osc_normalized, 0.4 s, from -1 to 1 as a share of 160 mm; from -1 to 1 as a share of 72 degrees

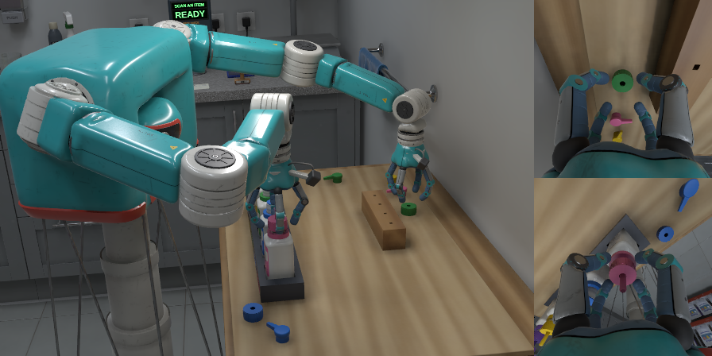R 359 -92 162, 0 0 -100, -95 -31 0, 48, tips 0 -30 123, 30 0 123, 0 31 123, -30 0 123. L 598 285 65, 0 0 -100, -42 -91 0, 53, tips 0 33 123, 34 0 123, 0 -33 123, -34 0 123. Base. Camera 609 -1228 730, -21 90 -38, 98 21 -5

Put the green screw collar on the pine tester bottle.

[0.000, 0.000, 0.000, 0.000, 0.000, 0.000, 0.25, 0.000, 0.000, 0.000, 0.000, 0.000, 0.000, 0.000, 0.000, 0.000, 0.000, 0.000, 0.000, 0.008, 0.004, -0.105, 0.000, 0.000, 0.000, 0.15, 0.000, 0.000, 0.000, 0.000, 0.000, 0.000, 0.000, 0.000, 0.000, 0.000, 0.000, 0.000, 0.000, 0.000, 0.000]
